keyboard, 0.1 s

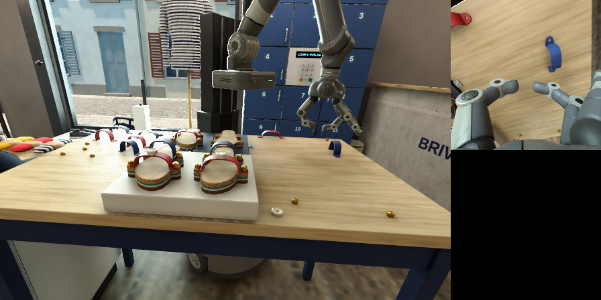R 348 188 738, -1 100 0, 89 1 -45, 25, tips 0 -25 158, 30 124 157, 0 23 160, -30 125 157. Base. Camera 284, 1 36 93, 100 -3 0

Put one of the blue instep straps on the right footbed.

> d20 f1 q4
